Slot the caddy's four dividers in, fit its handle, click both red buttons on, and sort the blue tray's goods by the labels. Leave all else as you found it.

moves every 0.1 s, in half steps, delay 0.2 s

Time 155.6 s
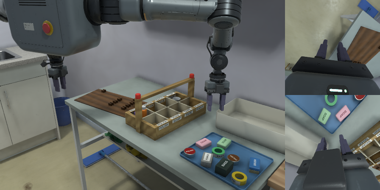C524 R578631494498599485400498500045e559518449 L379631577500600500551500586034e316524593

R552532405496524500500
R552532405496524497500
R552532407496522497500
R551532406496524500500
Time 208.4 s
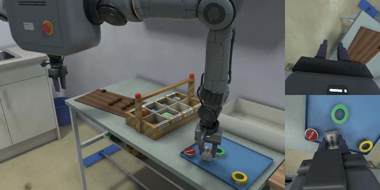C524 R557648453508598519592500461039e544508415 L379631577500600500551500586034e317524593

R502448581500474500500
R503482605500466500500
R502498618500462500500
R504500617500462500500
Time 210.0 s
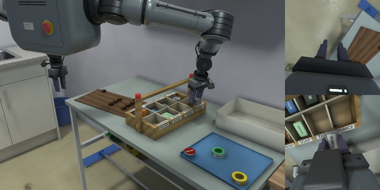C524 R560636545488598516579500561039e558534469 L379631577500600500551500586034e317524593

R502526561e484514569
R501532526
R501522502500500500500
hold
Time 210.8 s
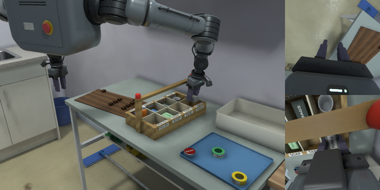C524 R560642559487598515576500565039e554538485 L379631577500600500551500586034e317524593

hold
R499512503500498500500
R495526504
R495542503
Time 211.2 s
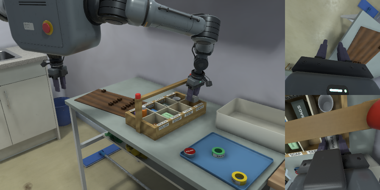C524 R560643559487598515576500565039e554539486 L379631577500600500551500586034e317524593

R498552501502500499500
R500556500
R500552500
R500536500
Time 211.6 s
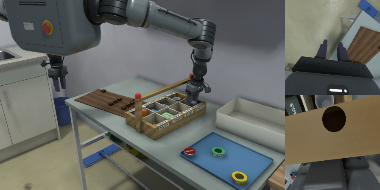C524 R559654560486598516575500566039e551545490 L379631577500600500551501586034e317524593

R500518500500500500510
R502506499500500500508
hold
R500502500
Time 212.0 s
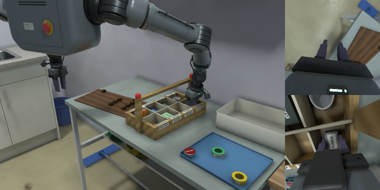C524 R559659560486598516575500566039e549548492 L379631577500600500551500586034e317524593

hold
hold
hold
hold
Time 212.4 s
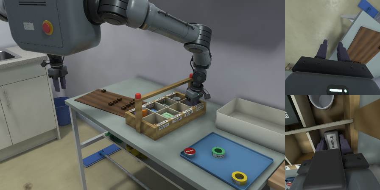C524 R559659560486598516575500566047e549548492 L379631577500600500551501586034e317524593

R500482500
R500462500
R503438501
R503422496
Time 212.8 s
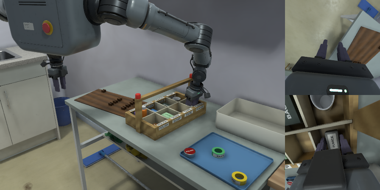C524 R559655560487598516575500566047e550546490 L379631577500600500551501586034e317524593

R509422476
R515438447e527458441
R517470415e523466421
R517498395500500500515
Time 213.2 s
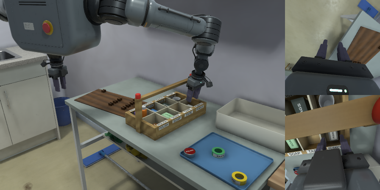C524 R561639554487598516575499566047e556537479 L379631577500600500551500586034e317524593

R516514384
R516512384
R517512386501498502500
R517512386
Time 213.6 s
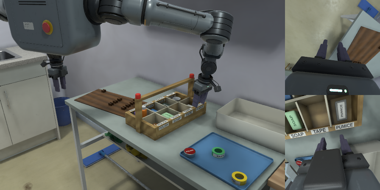C524 R565640530487598516575499566047e558532459 L379631577500600500551501586034e317524593

R517514386
R517512386
R519512385
R518512383498498501500
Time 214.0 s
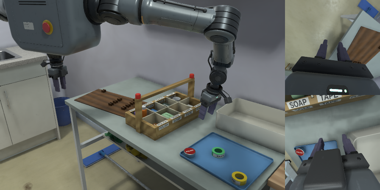C524 R569643505486598516575500566062e556527441 L379631577500600500551501586034e317524593

R516514384
R518512388
R518512388
R515510396
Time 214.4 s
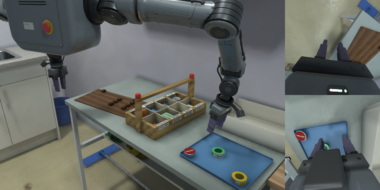C524 R573646480486598515574500567062e552521430 L379631577500600500551500586034e317524593

R512508422
R508506452
R503504479
hold
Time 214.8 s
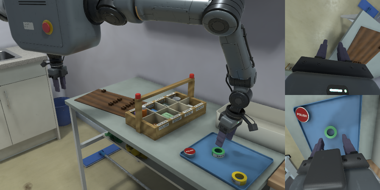C524 R576648462486598515574500567062e550517425 L379631577500600500551501586034e317524593

hold
hold
hold
hold
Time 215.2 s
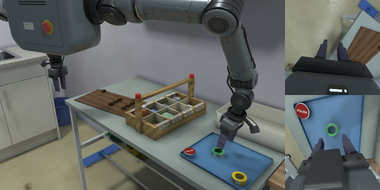C524 R576648461486598515574500567062e550517425 L379631577500600500551500586034e317524593

hold
R496508506
R490520511502498499500
R482538517
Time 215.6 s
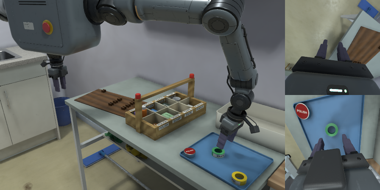C524 R575648462486598515574500567062e550518425 L379631577500600500551501586034e317524593

R478550524499500498500
R482550517
R493542508
R500528500
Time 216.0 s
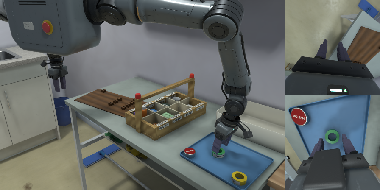C524 R571658466486598515574500568062e552524430 L379631577500600500551500586034e317524593

R500514500
hold
R500502500
R500500500500500500480
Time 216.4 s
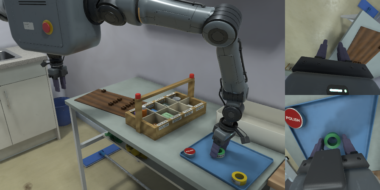C524 R571662466486598515574500567062e553527432 L379631577500600500551500586034e317524593

hold
hold
hold
hold
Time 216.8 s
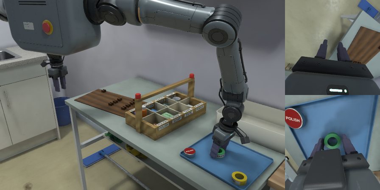C524 R571662466486598515574500567056e553527432 L379631577500600500551500586034e317524593

hold
hold
hold
R500482500500500500490
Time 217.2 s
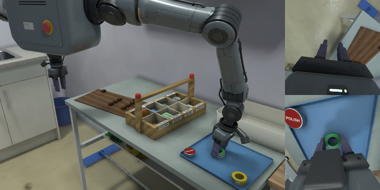C524 R571662466486598515574500567050e553527432 L379631577500600500551500586034e317524593

R500462500
R502432499
R499410503
R492406521
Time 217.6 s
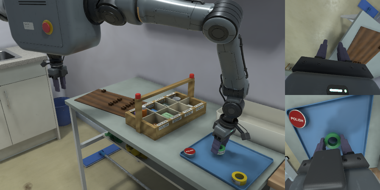C524 R571654466487598515574499567050e551521428 L379631577500600500551500586034e317524593

R482416546e484470470
R470450578
R463484601
R459498614
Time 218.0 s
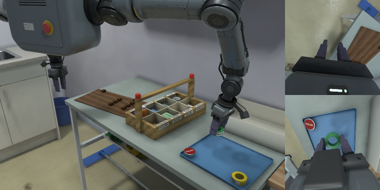C524 R568637475487598515574499567049e549514422 L379631576500600499551501586034e317525593

R459502614501502502500
R459502610e527534562
R461500609
R462498613
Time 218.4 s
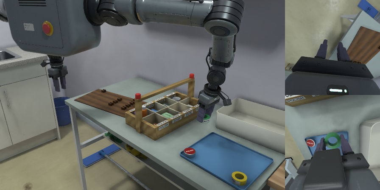C524 R558637500486598516574500567049e554522433 L379631577500600500551501586034e317524593

R459502610500502500500
R459500610
R461500609
R463506606
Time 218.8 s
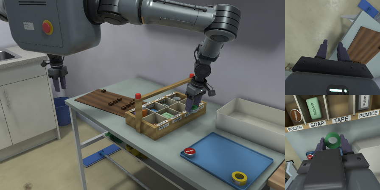C524 R550637524486598516575500566049e558529450 L379631577500600500551501586034e317524593

R465514594
R478524557
R491532519
R500524500
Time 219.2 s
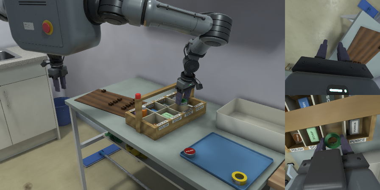C524 R543640544486598516575500566049e557537467 L379631577500600500551500586034e317524593

hold
hold
hold
hold
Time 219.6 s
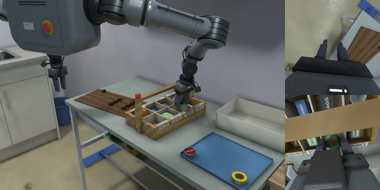C524 R543643544486598516575500566049e557538468 L379631577500600500551500586034e317524593

hold
hold
R499512503
R498526505500502500500
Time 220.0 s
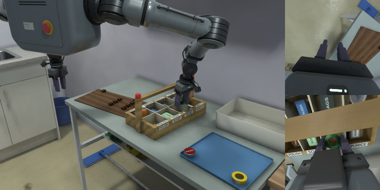C524 R543643544486598516575500566049e557538468 L379631577500600500551500586034e317524593

R497542504
R498552501e492520521
R500556500
R500552500
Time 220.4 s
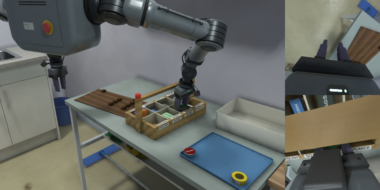C524 R542651544486598516576500566049e555542472 L379631577500600500551501586034e317524593

R499538498
R500520500499500498510
R500506500499500498506
R500500500500500500500
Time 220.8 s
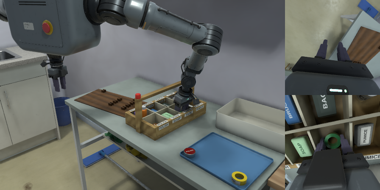C524 R542660544487598516575500566050e554546474 L379631577500600500551501586034e317524593

hold
hold
hold
hold
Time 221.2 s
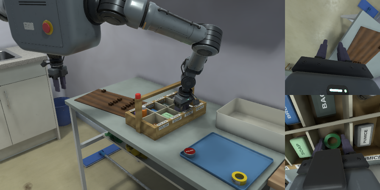C524 R542660545487598516575500566055e554546474 L379631577500600500551500586034e317524593

hold
R499484498
R499462498
R499436498
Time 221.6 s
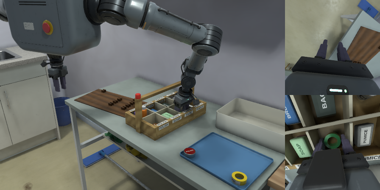C524 R542658545487598516575500566055e554545474 L379631577500600500551500586034e317524593

R500420496
R509420478
R522436452
R531468421
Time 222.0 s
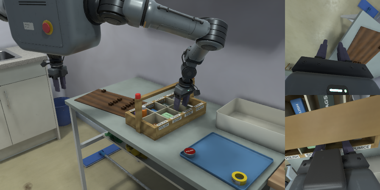C524 R543643542487598516575499566055e557538467 L379631577500600500551500586034e317524593

R534494398500500500507
R535508386
R535510386
R536510388500498500500
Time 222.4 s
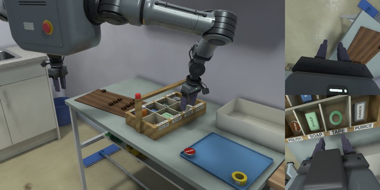C524 R550639522487598516576499565055e557530449 L379631577500600499551501586034e317524593

R536510388
R536510388
R538510387
R538508387
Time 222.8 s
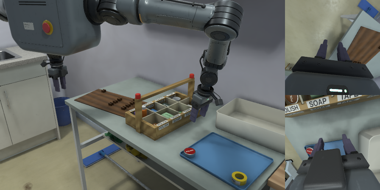C524 R558641497487598516575499566062e554522433 L379631577500600500551501586034e317524593

R536508388
R535510386
R536510388500498500500
R536510388
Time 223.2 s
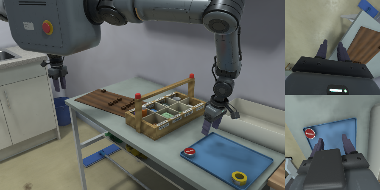C524 R566643472487598516575499566062e550515424 L379631577500600500551501586034e317524593

R536510388e489490481
R537510386e492496482
R536508388
R536508393
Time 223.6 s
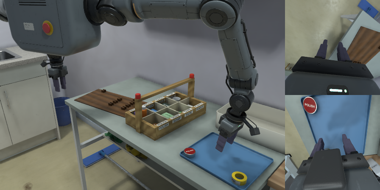C524 R574646448486598516574500567062e547512419 L379631577500600500551501586034e317524593

R532508399
R523506423
R515504451
R508502479500498500500
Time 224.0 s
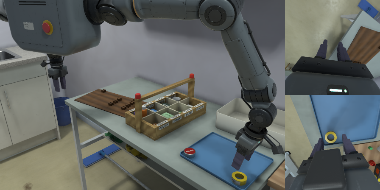C524 R581647426486598516574500567062e547513419 L379631577500600500551501586034e317524593

hold
hold
hold
hold
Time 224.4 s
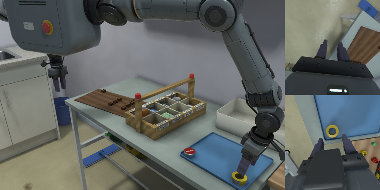C524 R582647424486598516574500568062e547514420 L379631577500600500551500586034e317524593

hold
hold
R493514510
R484532518498502501500
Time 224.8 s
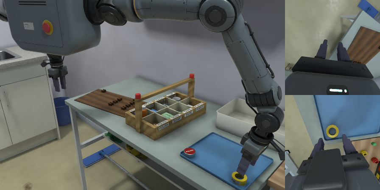C524 R582647424486598516574500568062e547514420 L379631577500600500551500586034e317524593

R480548523
R483556519
R490544511
R495526504
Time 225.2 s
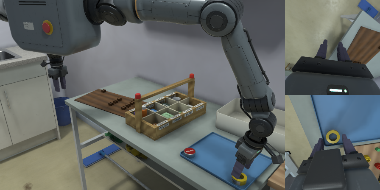C524 R579657428486598515574500567062e550520424 L379631577500600500551500586034e317524593

R500510500
hold
hold
R500500500500500500480
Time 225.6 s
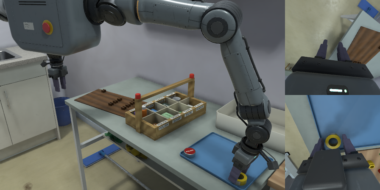C524 R578660428486598515574500567062e550523426 L379631577500600500551500586034e317524593

hold
hold
hold
hold
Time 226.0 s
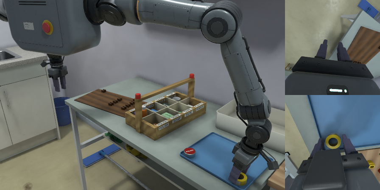C524 R578660428486598515574500567051e550523426 L379631577500600500551500586034e317524593

hold
hold
hold
R500484500
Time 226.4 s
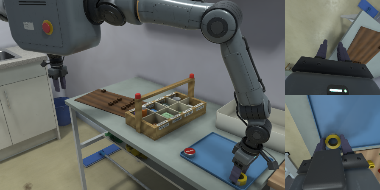C524 R578660428486598515574500567050e550523426 L379631577500600500551500586034e317524593

R500462500
R502432499
R499410503
R493404523
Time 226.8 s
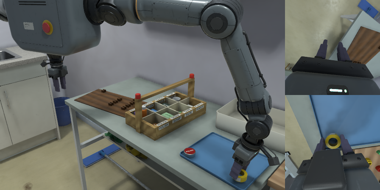C524 R578652428486598515574500567050e548516421 L379631577500600500551500586034e317524593

R485416549
R476450580
R469484603e499502498
R466500615e508518507
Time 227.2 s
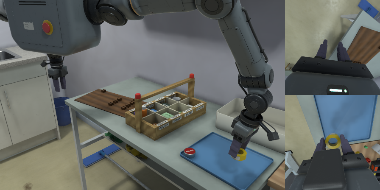C524 R575635438487598515574500567050e543504414 L379631577500600500551501586034e317524593

R466502615
R464502612
R467500613
R465500614501502502500
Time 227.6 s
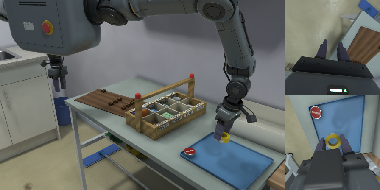C524 R568635463486598515574500567050e545508417 L379631577500600500551501586034e317524593

R465500614
R467500613
R467500613
R467500613
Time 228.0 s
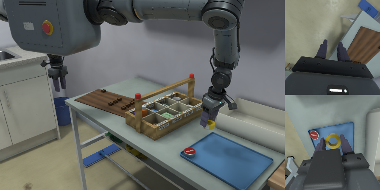C524 R560635488486598515575501566050e551516426 L379631577500600500551500586034e317524593

R466502611
R466502611502502499500
R467500613e519538582
R465500614
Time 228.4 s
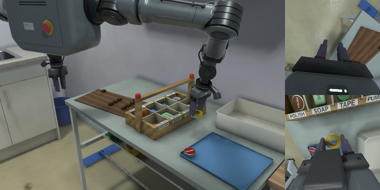C524 R552635512486598516575500566050e556526440 L379631577500600500551500586034e317524593

R467500613499500498500
R466506607
R470514596
R482526559
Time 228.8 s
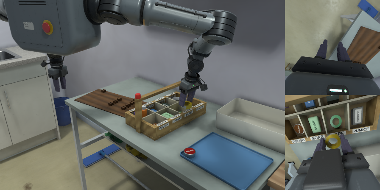C524 R545636537486598515575500566050e558534460 L379631577500600500551500586034e317524593

R493532523
R500522500
hold
R502500499
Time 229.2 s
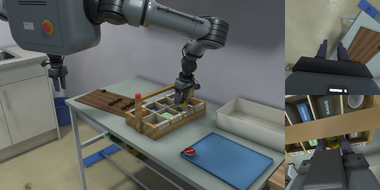C524 R542641545487598515575500566050e556539469 L379631577500600500551501586034e317524593

R500500500
hold
hold
hold
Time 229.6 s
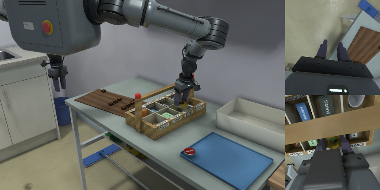C524 R542641545487598516575500566050e556539468 L379631577500600500551500586034e317524593

R497514504
R494530505
R493546503
R496552502
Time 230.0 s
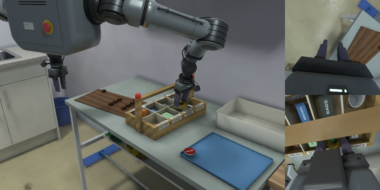C524 R542644545487598515575500566050e556541470 L379631577500600500551500586034e317524593

R500540500e494514516
R500522500501500502510
R503508501500500500505
hold
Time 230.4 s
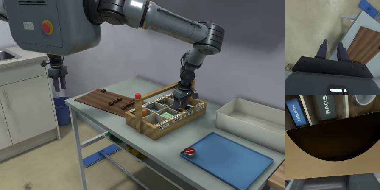C524 R541653546486598516575500566050e554544473 L379631577500600500551501586034e317524593

hold
hold
hold
hold
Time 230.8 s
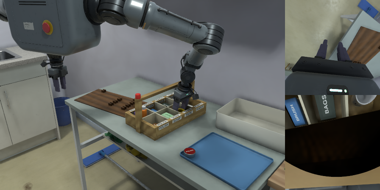C524 R541653546486598515575500566055e554545473 L379631577500600500551500586034e317524593

hold
R500482500
R501462497
R506436493
